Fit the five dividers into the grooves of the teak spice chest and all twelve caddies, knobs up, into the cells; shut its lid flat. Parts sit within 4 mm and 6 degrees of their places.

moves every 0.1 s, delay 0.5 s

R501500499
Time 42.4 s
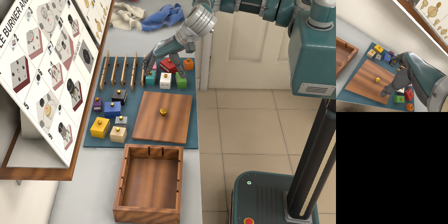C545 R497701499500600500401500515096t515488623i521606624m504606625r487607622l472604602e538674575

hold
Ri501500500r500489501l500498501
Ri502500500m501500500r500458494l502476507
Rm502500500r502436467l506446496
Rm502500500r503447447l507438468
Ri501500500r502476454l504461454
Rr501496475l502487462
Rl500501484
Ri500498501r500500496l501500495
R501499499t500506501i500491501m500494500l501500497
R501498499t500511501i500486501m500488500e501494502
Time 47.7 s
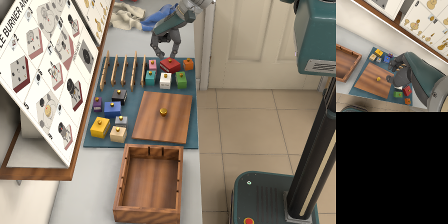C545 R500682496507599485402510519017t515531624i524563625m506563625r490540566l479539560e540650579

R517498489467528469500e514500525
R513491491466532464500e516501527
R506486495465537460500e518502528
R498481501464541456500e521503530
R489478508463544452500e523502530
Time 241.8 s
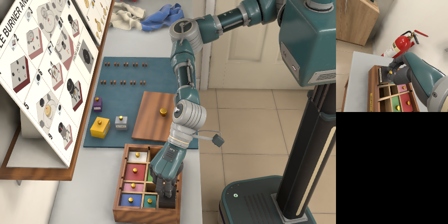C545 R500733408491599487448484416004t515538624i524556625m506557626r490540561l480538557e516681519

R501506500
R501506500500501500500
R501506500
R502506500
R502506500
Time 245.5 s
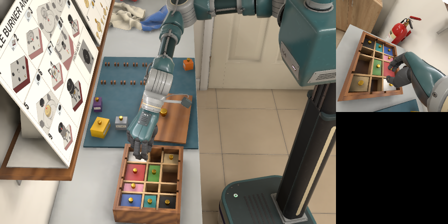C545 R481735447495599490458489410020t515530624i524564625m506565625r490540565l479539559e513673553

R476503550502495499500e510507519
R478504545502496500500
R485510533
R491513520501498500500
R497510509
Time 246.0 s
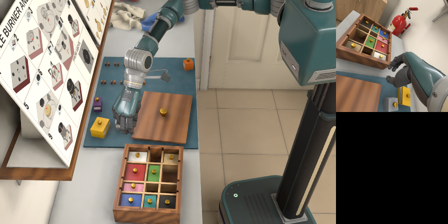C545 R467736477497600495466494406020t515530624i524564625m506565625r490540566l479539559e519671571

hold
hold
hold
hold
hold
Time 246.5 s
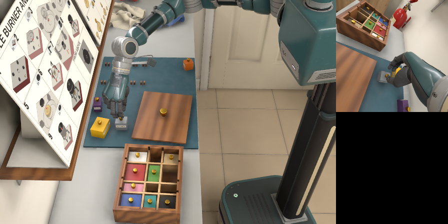C545 R458741495498600496471496404020t515530624i524564625m506565625r490540566l479539559e522675575

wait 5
R501504498t500505500i500495500m500496500
R501510498
R501513498t500505500i500495500m500496500
R502511499t500505500i500495500m500496500
R501505499500501500500t500505500i500495500m500496500
Rt500505500i500495500m500496500
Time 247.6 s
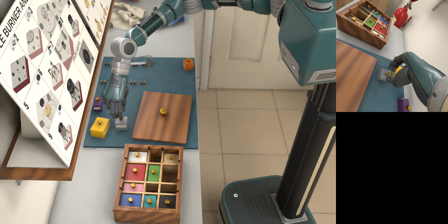C545 R458741495498600496471496404018t515530624i524563625m506564625r490540566l479539559e522676575

R501500499t500500499i500496500m500501500
Rt500506498i499498499m500498499
Rt501512496i498496498m500495498r500501498l501501498
Rt501514495m500494497r500500497
Rt501510497m500495498l501501497
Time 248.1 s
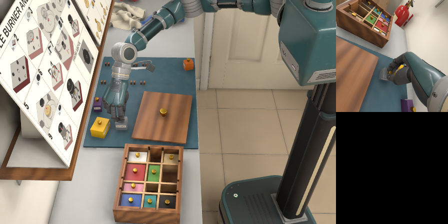C545 R458746495499600496471496404007t515536625i524556626m506559625r490540566l479539559e522678574

Rm500494498r500500497l501500497
Ri499495498r500500497
Rl501499500
Rt501510497
hold
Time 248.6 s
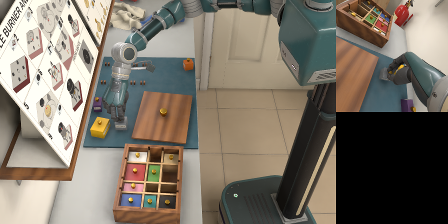C545 R458746495499600496471496405004t515538624i523555625m506559625r490540563l479539557e522678574

Rl501499501
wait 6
R502490499500503500500
R503480498500507500500
R505471495500512501500e499477509
R508471491501516500500
R510475485501519500500
R513482482500520500500
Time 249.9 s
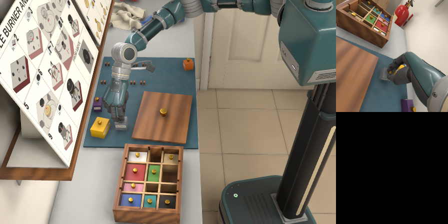C545 R458746495499600496470496405004t515537624i523555625m507559625r490540561l480538556e522677575

R515488480500520500500
R516491480500519500500
R515492479500519500500
R515494480500520500500
R515494480500520500500
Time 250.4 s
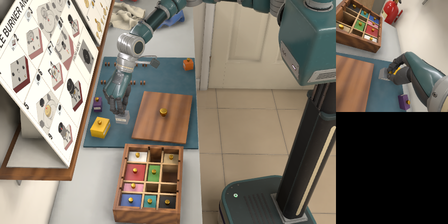C545 R461734491498600498448497415004t515538624i523555625m507559626r490540561l480538556e521666578

R514495481500520500500e493503484
R514495480500520500500e492502481
R514496480500520500500e491503476
R515497480500519501500e491504474
R514497481500519501500
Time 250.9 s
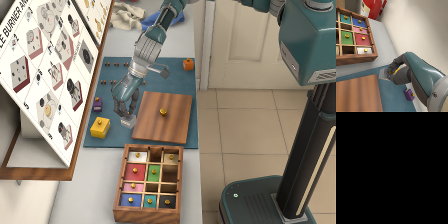C545 R468730482497600498423497436004t515538624i523555625m507559626r490540561l480538556e519665573

R514497481500520500500
R515497480500520500500
R515498480500519500500
R516498479501519500500
R516497478501519500500
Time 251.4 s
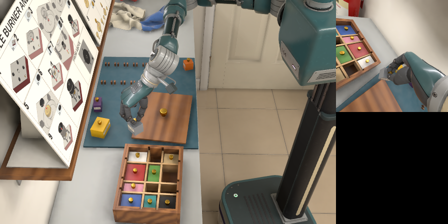C545 R474728473497600498407496463004t515538624i523555625m507559626r490540561l480538556e515666564

R517497477501519500500e498504459
R518499476500519500500e500504458
R518501476500519500500
R516506479500516500500
R511508485501511501500
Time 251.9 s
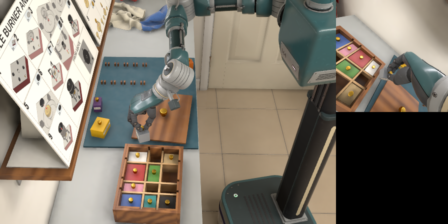C545 R481727462496600499400496499004t515538624i523555625m507559626r490540561l480538556e512670544

R506506492501506501500
hold
hold
hold
hold
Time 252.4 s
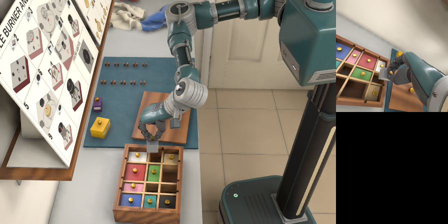C545 R489728451497600500405497530004t515538624i523555625m507559626r490540561l480538556e512673526

hold
hold
hold
R501501499501500499500
R501502498503500499500
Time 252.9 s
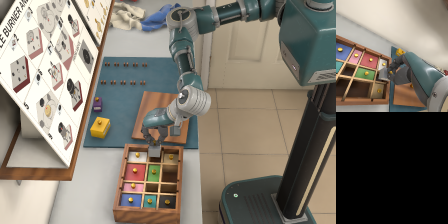C545 R490729450496600501406496533004t515538624i523555625m507559626r490540561l480538556e513674525

R501503498503500499500
R501503499502500499500
R501504500
R501505500
R501506499
R501506499
R502505500
R502505500
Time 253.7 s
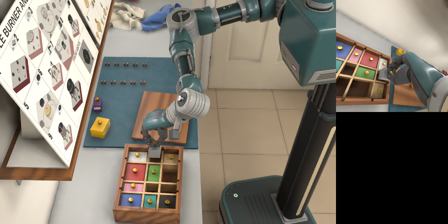C545 R490731450498600504406497533004t515538624i523555625m507559626r490540561l480538556e513674523

R501506500
R501507500
R501506500
R501505499
R501505499
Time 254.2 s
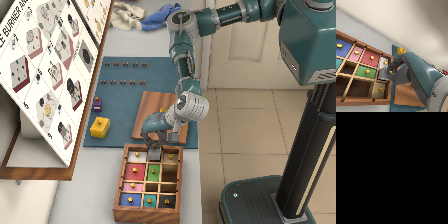C545 R490733450498600504406497533004t515538624i523555625m507559626r490540561l480538556e514676523

R501506499
R501506500
R501506500
R502506500e500500499
R502506500
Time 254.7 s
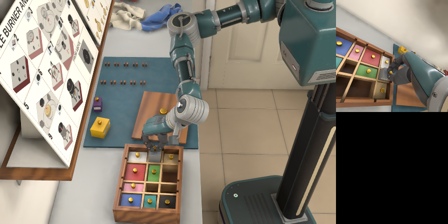C545 R490737450498600504406497533004t515538624i523555625m507559626r490540561l480538556e514678523

R501505499
R501505499
R501505499
R501506500
R501506500
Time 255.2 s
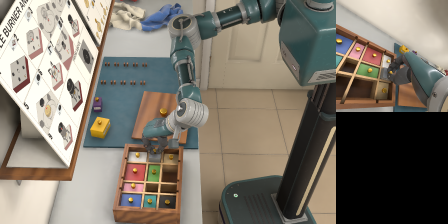C545 R490740450498600504406497533004t515538624i523555625m507559626r490540561l480538556e514679522

R501506500
R501505500
R501505500
R501504499
hold
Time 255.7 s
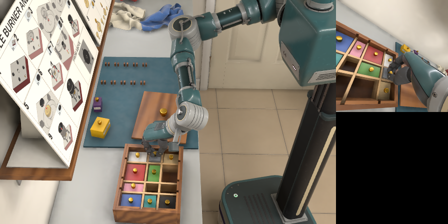C545 R490743450498600504406497533004t515538624i523555625m507559626r490540561l480538556e515680522

hold
Rt501509497m500495498l500499501
R501499500t500504499i500498499m500498499
R501497500t500499500i500501500m500501500l500501500
R501493500t500499500i500501500l500501499
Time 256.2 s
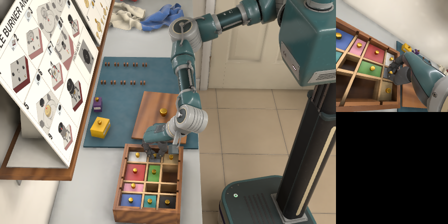C545 R489745450498600504406497533004t515538624i523554625m507559626r490540561l480538556e515682522

R501484500t500498500i500502500m500502500
R499477501500499500500t500498500i500502500m500502500l501500500
R487477510500495500500t500496500i500504500m500504500e493483516
R474483521500490500500t500494500i500507500m500504500r500500502l500500502e492482531
R463491531499486501500e493485543
R460497534499483500500m500501499e496489547
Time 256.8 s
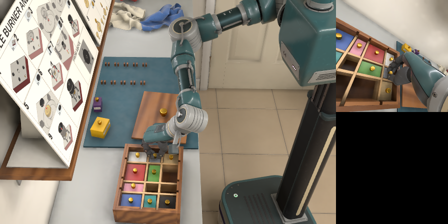C545 R489745450498600504406497533007t515536625i524556625m507560626r490540561l479538556e515681522

R460501533499481500500r500500502l500501501e499491547
R461501531498481500500i500501500r500500502e502493545
R462501530498481501500r500500502l500501501e504494541
R462501530499481500500r500500502
R462501531499481500500l500500501
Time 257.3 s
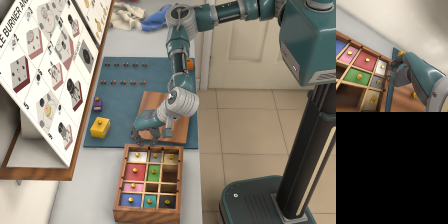C545 R478736459497600503402496518019t515530625i524563625m507565626r490540562l479538558e512673538

R460502532498482500500
R462503531498484500500r500500501
R466505528499486500500e503499511
R474509520499489501500e502501505
R483511513500493501500
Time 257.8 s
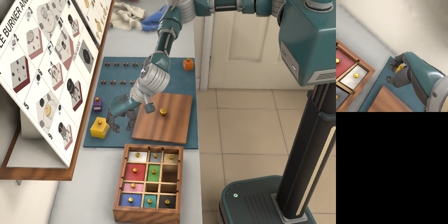C545 R460736473497600501401497488020t515529625i524564625m507565625r490540565l479539559e513670554

R493509506
R499503502500499500500
hold
R502499499
hold
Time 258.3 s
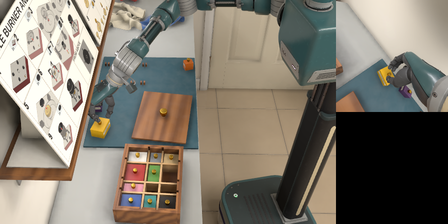C545 R442738488497600498407496463020t515529625i524564625m507565625r490540566l479539560e515669563

hold
R501499499
hold
hold
hold
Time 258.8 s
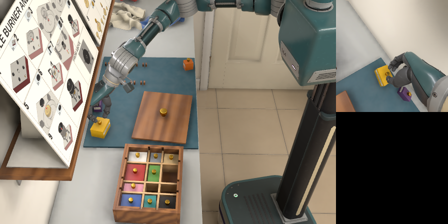C545 R440741490497600498408496460020t515529625i524564625m507565625r490540566l479539560e515670563

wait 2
R502504499t500506500i500496500m500496500
R502510499
R502513499i500496500m500496500
R501511499t500505500i500495500m500496500
R502506499500500501500t500505500m500496500
R502502499t500505500i500495500m500501500
Rt500500499i500495500m500501500
Rt500503499i500499500m500499500
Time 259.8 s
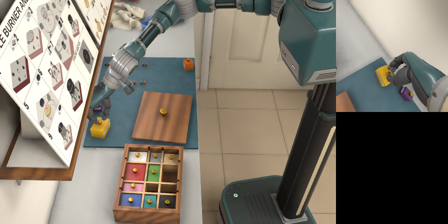C545 R440744489497600498408496460011t515534625i524561625m507561625r490540566l479539560e515672562

Rt500507498i499498499m499495499r500500499l500500499
Rt501512496i499497498m499493497r500500497l501500497
Rt501512496
Rr500500497l501501497
Rt501510497i499497499m500493498r500500497l501501497
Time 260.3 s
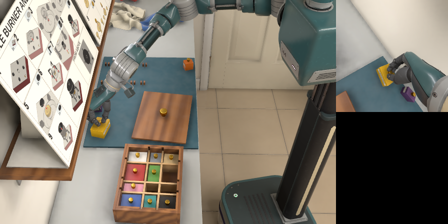C545 R440746489496600498408495460007t515537625i524556626m507560626r490540566l479539560e516673562

Rl502499500
Rl501499501
Rm500493497l501499501
Rm500494497l501499501
hold
hold
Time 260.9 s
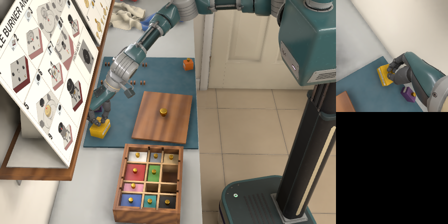C545 R440746489496600498408496460004t515539624i524555625m506560625r491540561l479540555e516673562

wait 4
R503490498
R505480496
R511470490500499500500
R519468484500498500500e498482503
R528469476500497500500
R534473470501497500500
R539481465501496500500
R542488463500496500500
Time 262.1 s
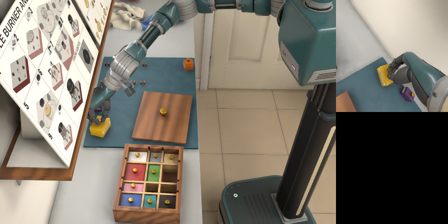C545 R441741488496600497408495460004t515539624i524555625m506560625r491540561l480538557e516671563

R543495463500496499500
R543497463500496499500e495499482
R543497462500496500500e495498480
R543497462500496500500
R543497463500496500500
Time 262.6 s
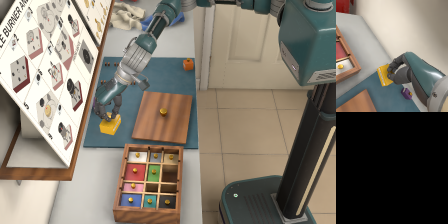C545 R456728475496600498411495455004t515539624i524555625m506560625r491540561l480538557e514665561

R542497463500496500500
R542497463500496500500e497503469
R541497463500496500500e497500468
R538499467500497500500
R533502472500497500500
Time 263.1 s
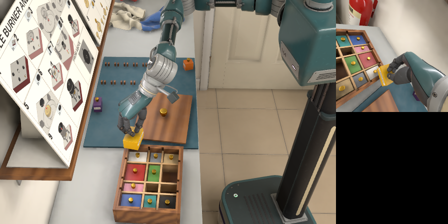C545 R477727456496600497414496449004t515539624i524555625m506560625r491540561l480538557e512665551

R523506480
R515509487
R508507494
hold
hold
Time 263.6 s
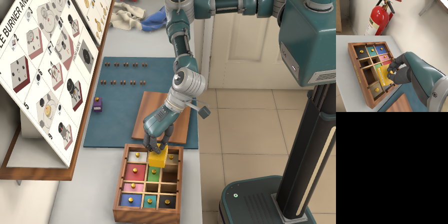C545 R497727439497600497417495444004t515539624i524555625m506560625r491540561l480538557e511667536

hold
hold
hold
hold
hold
